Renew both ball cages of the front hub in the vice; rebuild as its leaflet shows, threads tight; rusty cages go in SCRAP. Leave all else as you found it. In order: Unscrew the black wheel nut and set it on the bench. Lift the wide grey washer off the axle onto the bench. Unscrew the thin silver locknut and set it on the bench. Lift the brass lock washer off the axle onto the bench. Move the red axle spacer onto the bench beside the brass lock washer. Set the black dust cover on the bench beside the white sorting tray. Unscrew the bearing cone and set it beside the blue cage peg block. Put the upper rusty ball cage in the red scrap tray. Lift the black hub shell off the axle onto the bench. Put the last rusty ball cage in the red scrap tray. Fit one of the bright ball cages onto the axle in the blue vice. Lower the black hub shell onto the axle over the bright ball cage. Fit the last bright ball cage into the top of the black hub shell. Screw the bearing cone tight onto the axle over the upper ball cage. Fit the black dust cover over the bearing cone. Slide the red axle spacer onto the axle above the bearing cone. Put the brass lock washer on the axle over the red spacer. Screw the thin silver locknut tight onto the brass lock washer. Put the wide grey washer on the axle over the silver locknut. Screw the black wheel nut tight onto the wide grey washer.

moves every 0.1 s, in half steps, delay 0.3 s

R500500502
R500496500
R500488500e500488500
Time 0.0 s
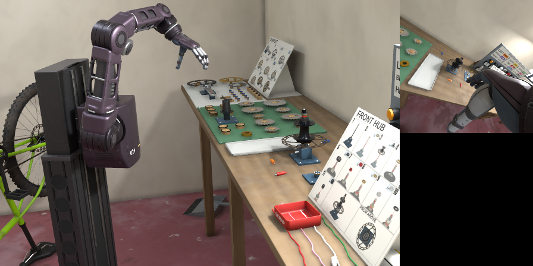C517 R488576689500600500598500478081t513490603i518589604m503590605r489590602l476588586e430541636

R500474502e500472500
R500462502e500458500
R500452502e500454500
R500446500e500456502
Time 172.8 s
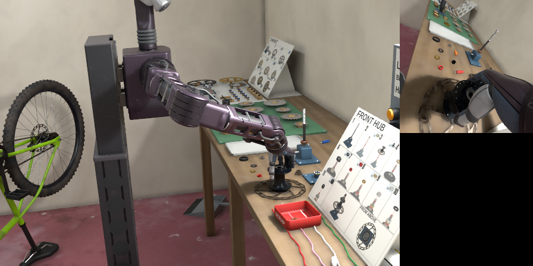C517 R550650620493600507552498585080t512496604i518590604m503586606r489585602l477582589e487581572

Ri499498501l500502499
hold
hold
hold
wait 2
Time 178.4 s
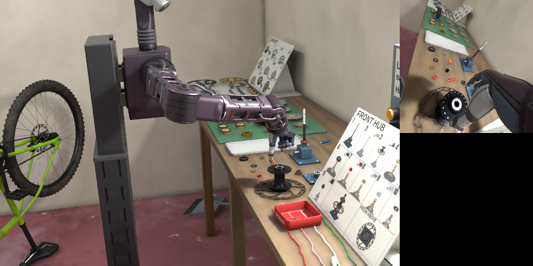C517 R551633621493599508554497584044t513500602i513578603m505536562r492534556l482533550e484579571

R556452603518542515500t500503498i500497498
R561464612522546515500t500501499
R560476615522548515500t500504499i500498499m500500499r500500499l500500499
R558484615522550515500t500502500i500499500m500501500r499500500
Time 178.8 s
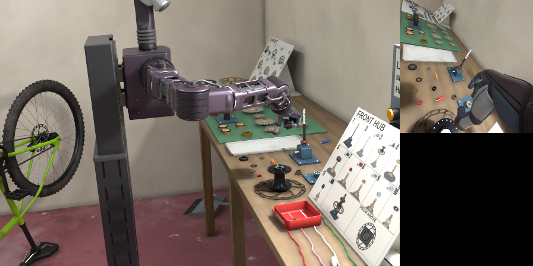C517 R558621635488597519570495571026t513512591i513566591m505536562r492534556l482533550e490578573

R558490615522548514500i500497500r500500499
R556494612519544512500i500500501m500500501r500500501l501500500
R552498605517536511500t500501500i500498500r501500500
R545500590513530508500t500500501i500501500
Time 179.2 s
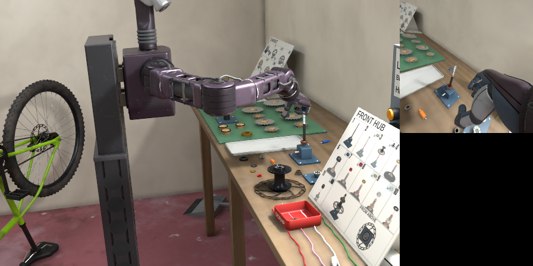C517 R570616658487592537590495543023t513515590i513564591m505537562r491534555l482533550e507578581

R535506568510522505500t500499500
R522514545505514502500t500499500i500501500r499500500
R511530524503508501500
R503550509e510474511
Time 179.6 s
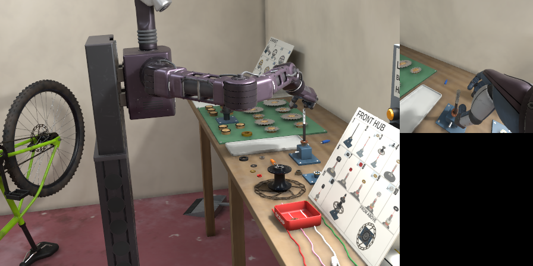C517 R581615679491586550598499520022t513515591i513563591m505536563r492534555l483533550e522579595

R499566504
R498570501
R496580501
R498580501
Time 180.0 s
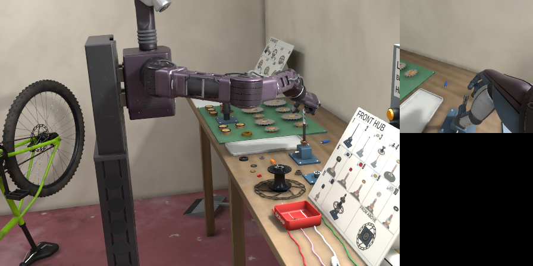C517 R584623683492585552599500515023t513514591i513564591m505536563r491533555l482533550e527580600

R498576501
R498566501
R498552501
R498534501
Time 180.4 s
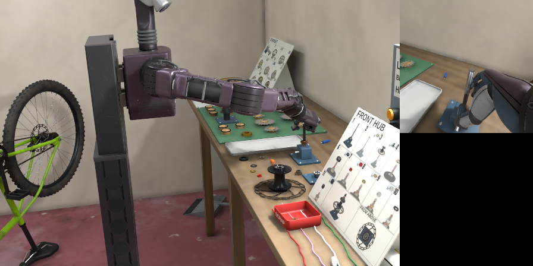C517 R584639683492585552599500515023t513514591i513564591m505536563r491533555l482533550e527585602

R498518501
hold
hold
hold
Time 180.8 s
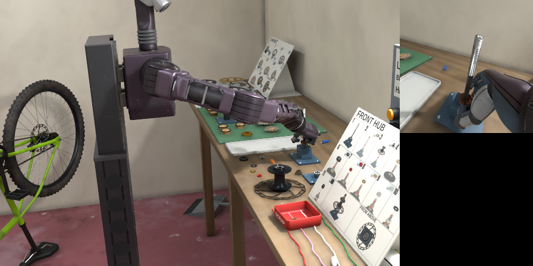C517 R584648683492585552599500515023t513514591i513564591m505536563r491533555l482533550e527592604

hold
Rt501505500i501495500
hold
Ri500495500
Ri500495500
Rt500502500i500495500
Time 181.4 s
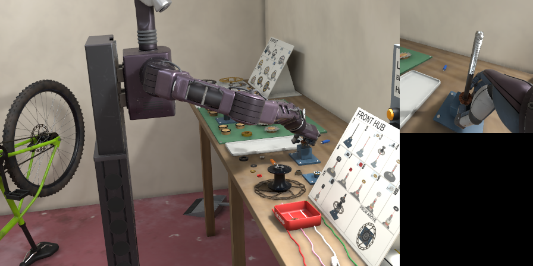C517 R583649683492585552599500515020t514516591i514562591m505536563r491533555l482533550e527592604

Rt500502500i501495500
Rt500503500i500495500
Rt500500499i500499499
Rt500503498i500497498m500500498r500500498l500500498
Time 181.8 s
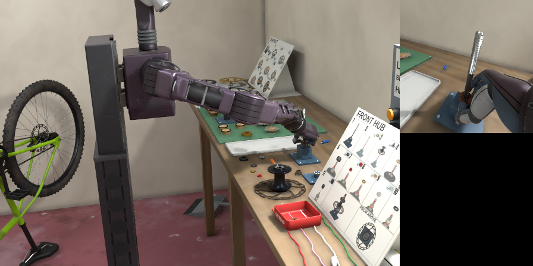C517 R584649683492585552599500515014t514520591i514556591m505536563r491533555l482533550e527592604

Rm500500497
Rt500504499i501496499r500500497
R499492503m500500497l501500498
R499480503t500501499i501496499m500500497r500500498e501482496
R499460503t500501499r500501498l500501498e502472495
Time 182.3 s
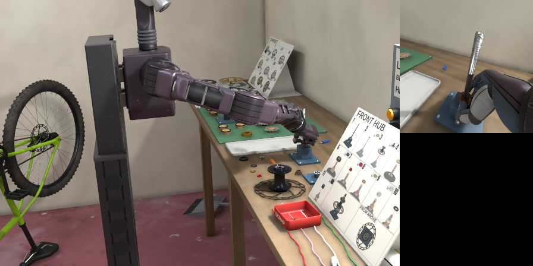C517 R583649683492585552599500515013t514521590i514555591m505536561r491533554l482533548e527592604

R499442503e502466493
R496434501e498462488
R496430501
R497430503
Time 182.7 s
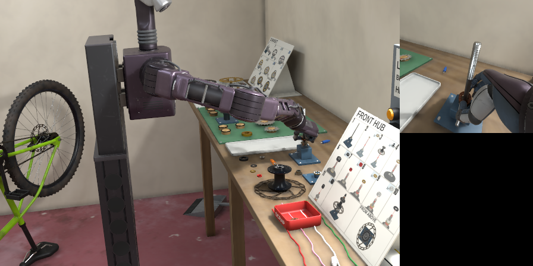C517 R584645683492585552599500515012t514521590i515556592m505536557r492533552l482533546e527589603

R499430503
R499432503
R499434503
R497446503
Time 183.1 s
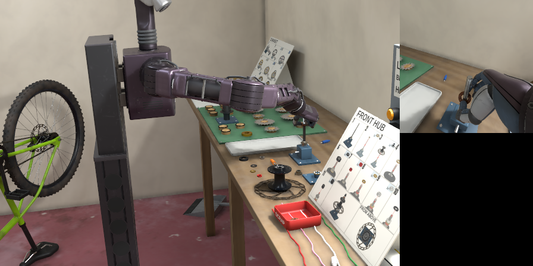C517 R583631683492585552599500515012t514521590i515555592m505536557r491534551l482534546e527582601

R496462501
R498478501
hold
hold
